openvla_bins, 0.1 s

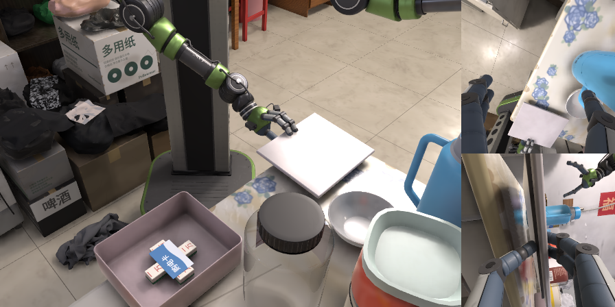R 166 -52 1178, 69 40 -61, -7 -80 -60, 8, tips 0 -9 143, 12 15 146, -12 15 147. L 534 -92 904, 1 76 65, -43 59 -68, 126, tips 0 75 145, 12 -74 147, -12 -74 147. Camera 769, -1 -76 -65

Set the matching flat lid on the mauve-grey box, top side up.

116 126 116 127 128 128 0 128 128 128 128 128 128 128 128 128 128 128 128 128 128 128 255 128 128 128 128 128 128 128 128 128
